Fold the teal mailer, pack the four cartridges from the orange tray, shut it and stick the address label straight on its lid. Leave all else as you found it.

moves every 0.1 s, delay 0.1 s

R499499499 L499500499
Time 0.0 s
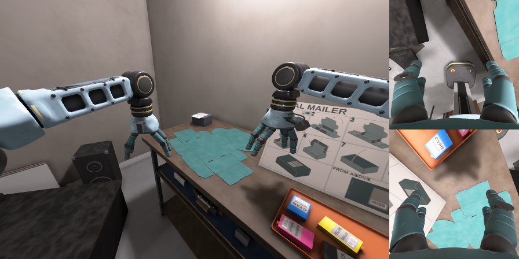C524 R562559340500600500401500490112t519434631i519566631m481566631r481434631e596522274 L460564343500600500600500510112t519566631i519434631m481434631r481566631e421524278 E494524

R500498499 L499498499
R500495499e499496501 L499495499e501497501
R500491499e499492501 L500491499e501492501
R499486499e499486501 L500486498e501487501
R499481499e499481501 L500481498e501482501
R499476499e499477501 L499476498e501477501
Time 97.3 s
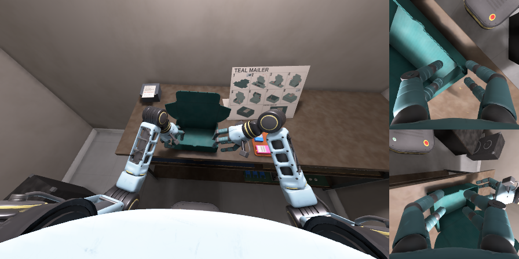C557 R525623311440580505420440508034t519475631i519525631m481525631r481475631e580613244 L474645329519598510423521440040t519528631i519472631m481472631r481528631e440617255 E504556

R533507512498520487500 L482490491518507488500t500501500i500499500m500499500r500501500
R549510518496528482500e524490502 L465484487521509480500
R556512521496530480500e530485505 L450481486518510475500i500498500r500502500
R561512523496531480500 L438479492509509471500m500499500r500501500
R563513524496530481500 L435478502500508469500t499502500m500498500r500502500
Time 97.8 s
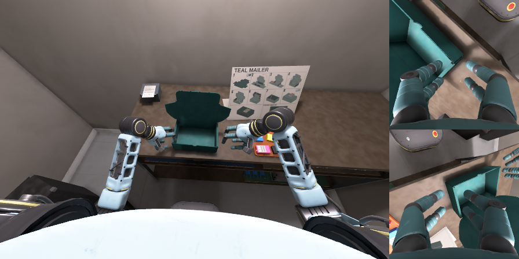C557 R539626318458589516417455532034t519475631i519525631m481525631r481475631e586611244 L464640326541588525425548454042t519529631i519471631m481471631r481529631e432618243 E504556

R565513524497529482500 L442476519491505468500i500499500r500501500e465490534
R565513524497527483500 L454474534484502468500i500498500r500502500e458482555
R566513522497527483500 L471470547479497470500r500501500e456474566
R566512521496527484500t500497500i500503500m500504500r500497500 L485467554478493473500t500501500m500499500r500502500e464468567
R566512520496528483500 L498463556479488476500r500501500e482470562
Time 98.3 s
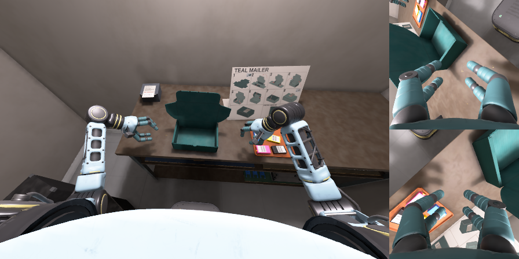C557 R565632327487597522427476564034t519475631i519525631m481525631r481475631e593606246 L446630335574566511448567447045t518530630i519469631m481470631r481531631e418613253 E504556

R566512519496530482500t500495500i500506500m500506500r500494500 L507460555480486477500t500502500i500499500m500498500r500502500e499474555
R564511517497531481500 L513454549482485477500r500501500
R560510515497533480500t500495500i500506500m500505500r500494500 L515449542482485475500i500499500r500501500
R554508513497533479500t500496500m500504500 L512445531482489472500i500499500
R548507510498533478500t500495500i500506500m500506500r500495500 L507445520482493469500
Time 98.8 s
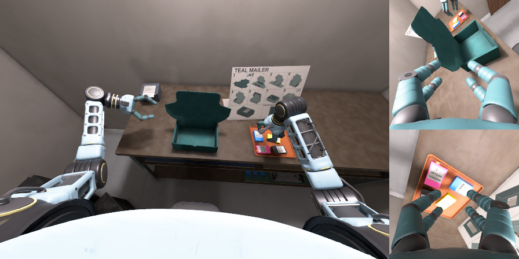C557 R591636334518597515456495590047t519468631i519531631m481531631r481468631e595603252 L449613355590542511481561423048t518532630i519468631m481468631r481532631e415603274 E504556

R541506508498533478500t500496500r500496500 L500451511482500468500e506483525
R535506506499533478500t500497500 L496459505483504469500e500481523
R529506505499533478500r500498500 L495473502487505477500
R525506503499533477500 L496485500
R519508502500532477500 L499494499497502494500
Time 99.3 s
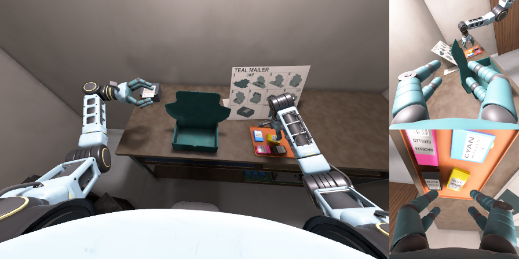C557 R607639337548588496500504600056t519464631i519536631m481536631r481464631e592600262 L449596359600507505501545410048t518532630i519468631m481468631r481532631e418597283 E504556

R515508501501530478500
R508507500501522483500
hold
R500501499
hold
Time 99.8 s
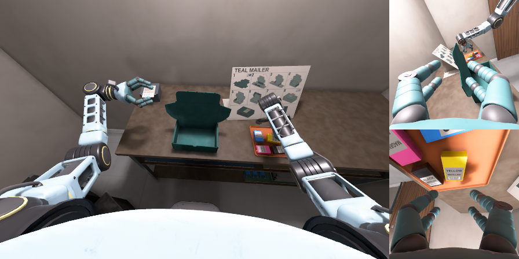C557 R613641337563575478532500595056t519464631i519536631m481536631r481464631e584597272 L449595359600504504502543410048t518532630i519468631m481468631r481532631e418596284 E504556

hold
hold
L500499499
hold
hold
L500498499
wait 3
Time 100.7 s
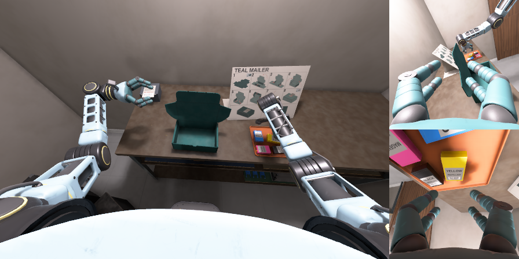C557 R612641337563574478532500595056t519464631i519536631m481536631r481464631e584597272 L449595360600504504502543410048t518532630i519468631m481468631r481532631e418596284 E504556

R501514499
R501527499
R501535498
R500533498
R499525498
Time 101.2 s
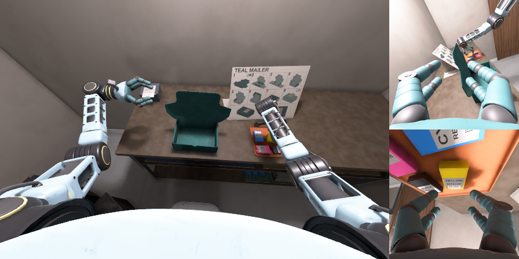C557 R613649337563574478533500595056t519464631i519536631m481536631r481464631e582598273 L449594360600504504502543410048t518532630i519468631m481468631r481532631e418596284 E504556

R500517498t500506500i500494500m500494500r500506500
R500509498t500512500i500488500m500488500r500512500
Rt500512500m500488500r500512500
Rt500503500i500496500m500496500r500504500
Rt500504498i500492498m500493498r500507498
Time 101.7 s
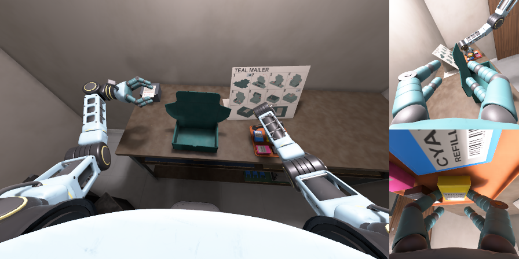C557 R613655337563574478532500595041t519472632i519529631m481527631r481473631e580598273 L449594360600504504502543410048t518532630i519468631m481468631r481532631e418596284 E504556

Rt500508497i500486497m500490497r500511497
R500499499m500489497
R500493499t500510498i500485497m500491498r500509498
R500483498
R500467498
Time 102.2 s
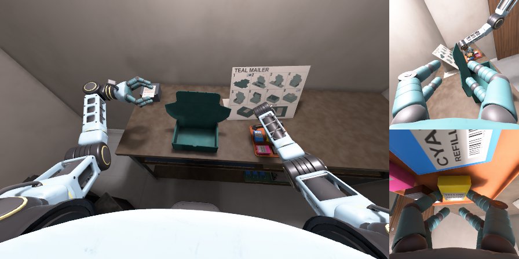C557 R613654336563574478532500595039t519473631i519528631m481516628r481484628e580598273 L449594360600504504502543410048t518532630i519468631m481468631r481532631e418596284 E504556

R500455498
R500461499
R500475499
hold
hold
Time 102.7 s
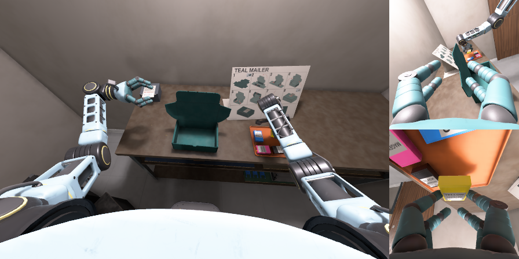C557 R612642337563574479532500595039t519473631i519528631m481514628r481486628e584598272 L449594360600504504502543410048t518532630i519468631m481468631r481532631e418596285 E504556

hold
hold
R481496500504490500500
R461492501507481501500
R442490501508473501500
R434489500508471500500 L500499498
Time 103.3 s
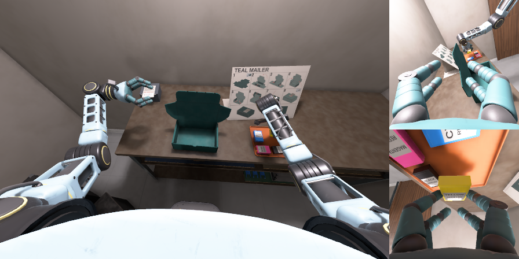C557 R608640337565575485525497597039t519473631i519528631m481514628r481486628e584600269 L449595359600504504502543410048t518532630i519468631m481468631r481532631e418596284 E504556

R430490500507471499500
R430491500505471499500
R429491500504472498500
R429491499503472498500e490505498
R429491499503472497500
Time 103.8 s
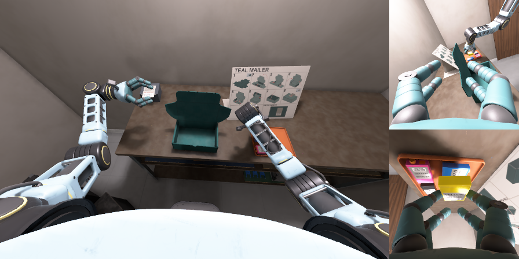C557 R582637339565574517487489598039t519473631i519528631m481514628r481486628e583605262 L449595360600504504502543410048t518532630i519468631m481468631r481532631e418596285 E504556

R430492498502472497500
R430493498501472497500
R430494499501472497500
R431496499500471497500
R431497500500471497500
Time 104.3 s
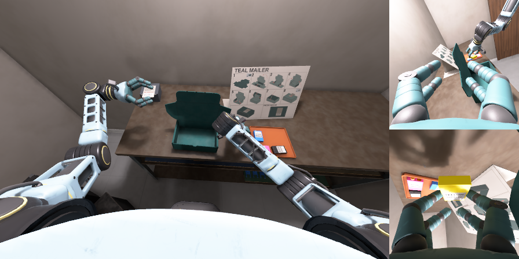C557 R555634339557571542451488586039t519473631i519528631m481514628r481486628e577607263 L449595360600504504502543410048t518532630i519468631m481468631r481532631e418596285 E504556

R431500500499471497500
R431502501499471497500
R431505502498471497500
R432509502497471497500
R433513503497471497500e477496513
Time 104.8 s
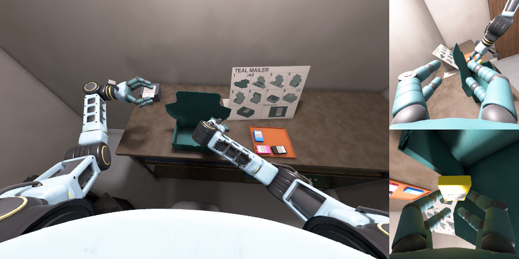C557 R527634341540569560421492561039t519473631i519528631m481514628r481486628e569607266 L449595360600504504502543410048t518532630i519468631m481468631r481532631e418596285 E504556

R435518504496471497500
R438525505495471498500t500508499i500484496
R443530505495472498500
R454536504494475499500
R467539503495479500500
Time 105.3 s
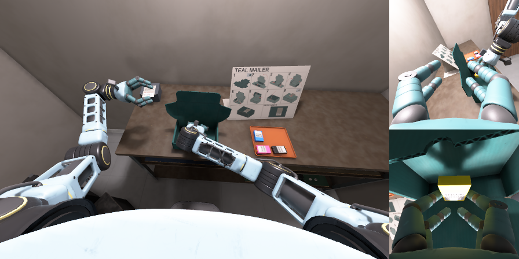C557 R501641343519571568404499528039t519473631i519528631m481514628r481486628e559606270 L449594360600504504502543410048t518532630i519468631m481468631r481532631e418596285 E504556

R481535502496486500500
R492528501
R498517500
R500509499
hold
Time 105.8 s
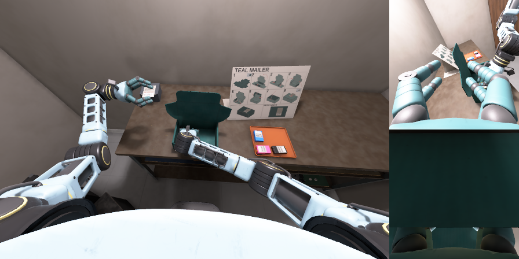C557 R492654344507574567400501510039t519473631i519528631m481514628r481486628e556605270 L449594360600504504502543410048t518532630i519468631m481468631r481532631e418596284 E504556

hold
hold
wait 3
R502499500
hold
hold
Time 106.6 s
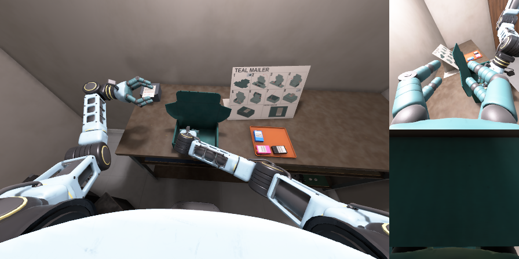C557 R492655344506574567400500509039t519473631i519528631m481514628r481486628e556606270 L449594360600504504502543410048t518532630i519468631m481468631r481532631e418596285 E504556

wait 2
Rt500505499i500492498
Rt500499500i500499500
Rt500498500i500502500m500502500r500498500
Rt500496500i500504500m500505500r500495500
Rt500491500i500510500m500516502r500484502
Rm500517503r500483503
Rt500497500i500503500m500515502r500485502
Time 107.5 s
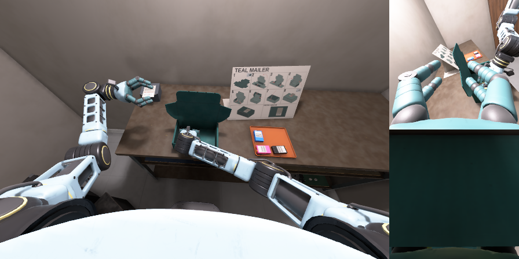C557 R492655344506574567400500509052t519466631i519534631m481522629r481478629e556606270 L449594360600504504502543410048t518532630i519468631m481468631r481532631e418596285 E504556

Rm500509501r500491501
R505490499498501501500m500505501
R513474500494504503500r500497501
R526461500490508504500
R541456500488512505500m500501500
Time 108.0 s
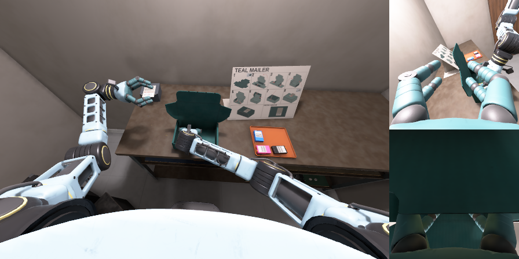C557 R494651344507576564401499511054t519465631i519535631m481534631r481466631e557605271 L449594360600504504502543410048t518532630i519468631m481468631r481532631e418596285 E504556

R553459498488515505500
R563465496488518505500
R568472493490521504500e534496497
R571479491491523503500
R572484489493524502500
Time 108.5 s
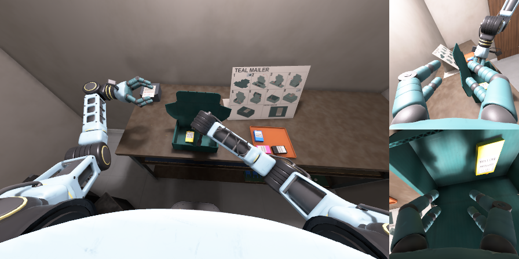C557 R515637343513586549406495533054t519465631i519535631m481535631r481465631e568604271 L449594360600504504502543410048t518532630i519468631m481468631r481532631e418596285 E504556

R573489488495524500500
R573492486496525499500t500499500i500501500m500501500r500499500
R573495484497526498500
R573498483498527498500t500498500i500502500m500502500r500498500
R573500482499527497500
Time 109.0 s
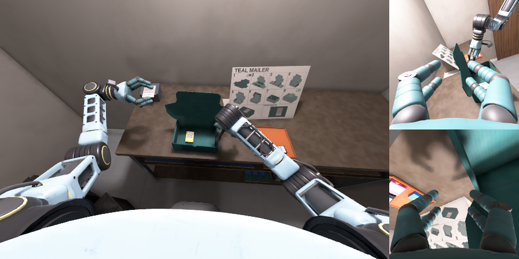C557 R543633338526589538421497561055t519464631i519536631m481535631r481465631e580604266 L449595360600504504502543410048t518532630i519468631m481468631r481532631e418596285 E504556

R573502482499526497500t500498500i500502500m500502500r500498500
R573504482500526497500
R572505482500526497500i500502500m500502500r500498500
R572507482500526497500t500499500
R572507482500526497500t500498500i500502500m500502500r500498500
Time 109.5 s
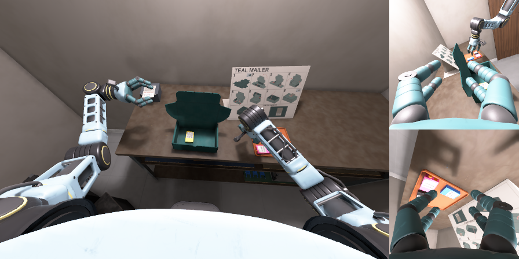C557 R571635331540588526446500584059t519462631i519538631m481538631r481463631e592603257 L449595360600504504502543410048t518532630i519468631m481468631r481532631e418596285 E504556

R572508483500525497500
R572509484501525498500t500499500
R572510485501524499500
R570512486500523500500
R565513487500521502500
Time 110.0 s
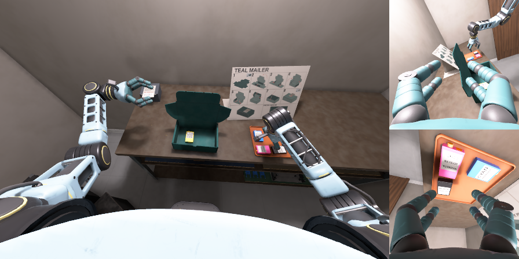C557 R599638325547587511477500597062t519461631i519539631m481539631r481461631e600601248 L449595360600504504502543410048t518532630i519468631m481468631r481532631e418596285 E504556

R552512490500517502500
R532508493500511501500
R515504496
hold
hold
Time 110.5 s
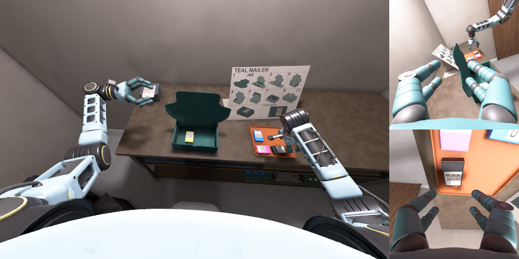C557 R615642321547588502495500600062t519461631i519539631m481539631r481461631e603599245 L449595360600504504502543410048t518532630i519468631m481468631r481532631e418596285 E504556

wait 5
R499499499
hold
hold
R499514499500501500500
R499527498500502500500
R499532498
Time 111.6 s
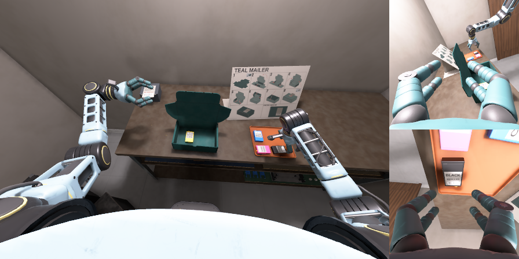C557 R615644322547588502496500600062t519461631i519539631m481539631r481461631e602600245 L449595360600504504502543410048t518532630i519468631m481468631r481532631e418596285 E504556

R500528498
R500519499
R500511500i500499500m500499500r500501500
R499505502t500504500i500493500m500493500r500506500
R499501505t500500499i500499500m500499500r500500499
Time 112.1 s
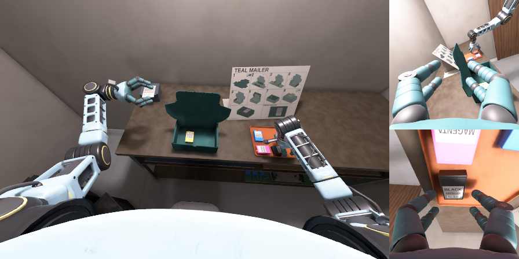C557 R615653321547588501497500600062t519461631i519539631m481539631r481461631e601601245 L449595360600504504502543410048t518532630i519468631m481468631r481532631e418596285 E504556

R499500507t500504500i500494500m500494500r500506500
R500500508t500501500i500501500m500501500r500499500
R500504504t500501500
R500507500t500506500i500494500m500494500r500506500
R500507498t500501500i500497500m500497500r500503500
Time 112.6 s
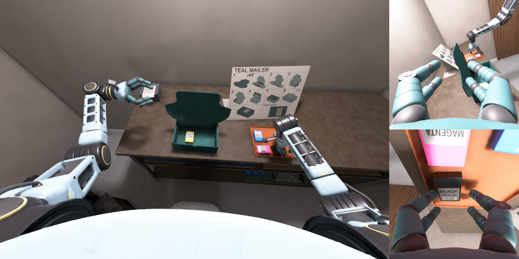C557 R615654324547588501497500600056t519463631i519536631m481536631r481464631e599602247 L449595360600504504502543410048t518532630i519468631m481468631r481532631e418596285 E504556

R500505498t500504499i500493499m500493499r500508499
Rt500508499i500488498m500488498r500512498
Rt500509499i500487498m500487498r500513498
Rt500504501i500496501m500496501r500504501
Rt500500501i500499501m500502501r500499501
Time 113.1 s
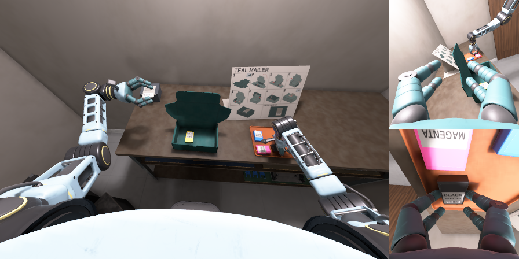C557 R615656324547588501497500600040t519470630i519527630m481524630r481476630e599602247 L449595360600504504502543410048t518532630i519468631m481468631r481532631e418596285 E504556

Rt500504500i500494499m500499500r500502500
Rt500508498i500488497m500492498r500509497
R500500499t500509498i500486496m500489497r500511497
R500499499t500511498i500484496m500489497r500510497
R500492499
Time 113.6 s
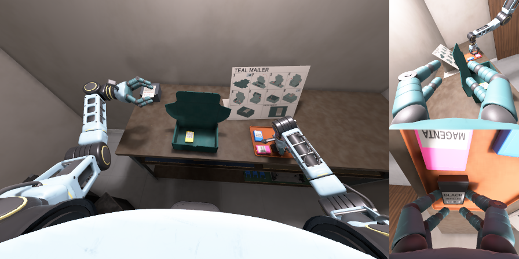C557 R615656324547588501497500600039t519471631i519527631m481516629r481484629e599602247 L449595360600504504502543410048t518532630i519468631m481468631r481532631e418596285 E504556

R500483499m500497499
R500467499
R500455499
R500461499
hold
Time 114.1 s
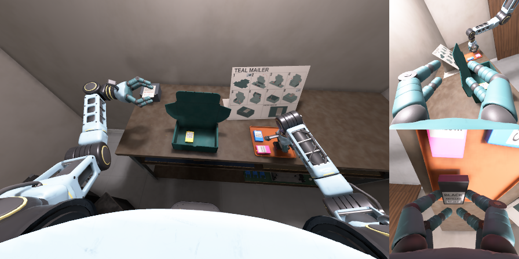C557 R615646324547588501497500600039t519472631i519527631m481512627r481489627e601600247 L449595360600504504502543410048t518532630i519468631m481468631r481532631e418596285 E504556

R500489499
hold
hold
hold
R481495503499493502500
R461491508497486503500
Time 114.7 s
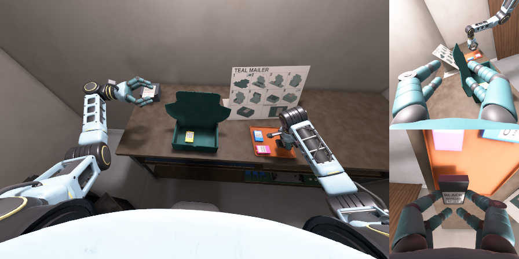C557 R615642324547588501497500600039t519472631i519527631m481512627r481489627e602599248 L449595360600504504502543410048t518532630i519468631m481468631r481532631e418596285 E504556

R443489512497479504500
R435489513497476503500
R432490513498474503500
R431490513500473503500
R431490512501473503500
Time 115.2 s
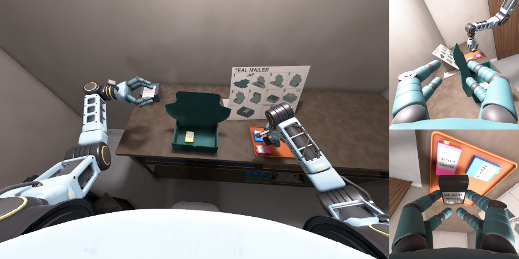C557 R596639328543590509473503596039t519472631i519527631m481512627r481489627e598601252 L449595360600504504502543410048t518532630i519468631m481468631r481532631e418596285 E504556

R431489512502473502500
R431489511502473502500
R431489511503473502500
R430490511503473502500
R431491510504473501500
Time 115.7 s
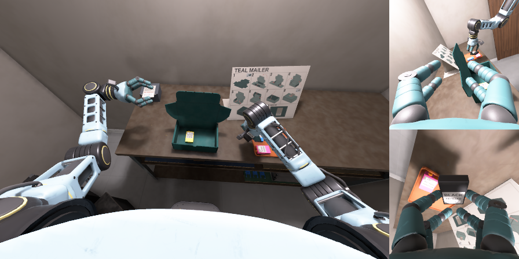C557 R568635334534591525440501580039t519472631i519527631m481512627r481489627e591603258 L449595360600504504502543410048t518532630i519468631m481468631r481532631e418596285 E504556

R431493510504473501500
R431495510504473500500
R430499510504473500500
R431503510504473500500
R432511509503473499500
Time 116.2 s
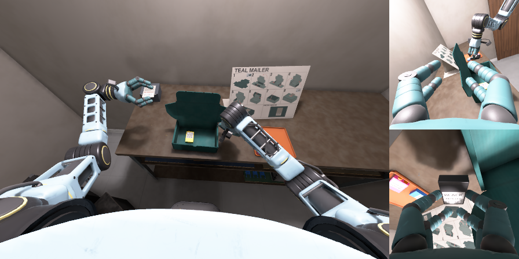C557 R541632339522589539416498554039t519472631i519527631m481512627r481489627e582604266 L449595360600504504502543410048t518532630i519468631m481468631r481532631e418596285 E504556

R435519508502473499500
R442530506501475498500
R452539505500477499500
R467545503499482499500
R480546502499486499500
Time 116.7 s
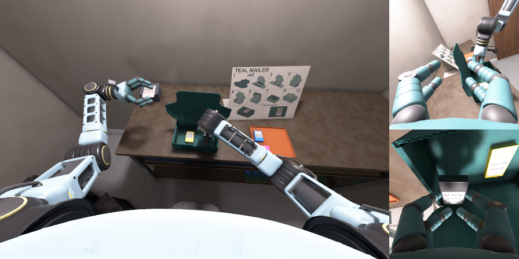C557 R516640343510588547402499522039t519472631i519527631m481512627r481489627e571604271 L449595360600504504502543410048t518532630i519468631m481468631r481532631e418596284 E504556

R491540500499491500500
R497530499
R501518499
hold
hold
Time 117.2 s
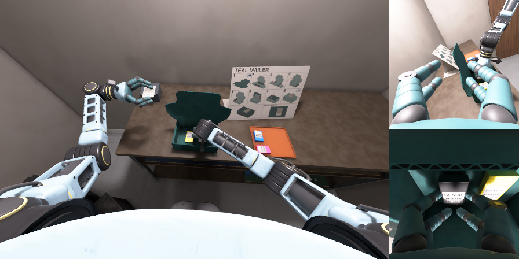C557 R510655343504588547400500509039t519472631i519527631m481512627r481489627e568605270 L449595360600504504502543410048t518532630i519468631m481468631r481532631e418596284 E504556

R501501499
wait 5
R502499499
hold
hold
hold
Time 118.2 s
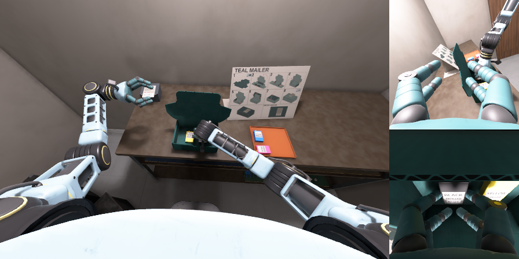C557 R511656343504588547400500509039t519472631i519527631m481512627r481489627e568605269 L449595360600504504502543410048t518532630i519468631m481468631r481532631e418596284 E504556

hold
Rt500505499i500492498
Rt500499500i500499500
Rt500498500i500502500m500502500r500498500
Rt500496500i500504500m500505500r500495500
Rt500491500i500510500m500517502r500483502
Rm500518503r500481503
Rt500497500i500504500m500516503r500483503
Rt500501500m500510502r500489502
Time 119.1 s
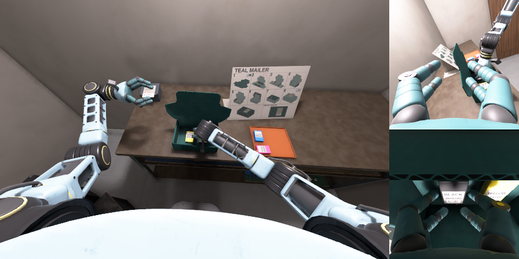C557 R511656343504588547400500509055t519463631i519535631m481524629r481477629e568605269 L449595360600504504502543410048t518532630i519468631m481468631r481532631e418596285 E504556

R501491499m500506501
R502474499t500502500
R508457498500501500500m500502500r500498500
R517446498m500502500
R531448497499501501500
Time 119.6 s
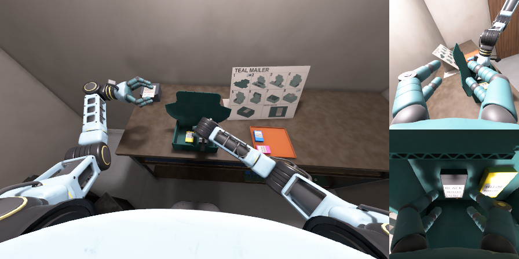C557 R511650343504588547400500509055t519465631i519535631m481534631r481466631e570605270 L449595360600504504502543410048t518532630i519468631m481468631r481532631e418596284 E504556

R548460496
R561475496t500499500i500501500m500502500r500498500
R569487496
R572495498t500498500i500502500m500502500r500497500
R573500498t500498500
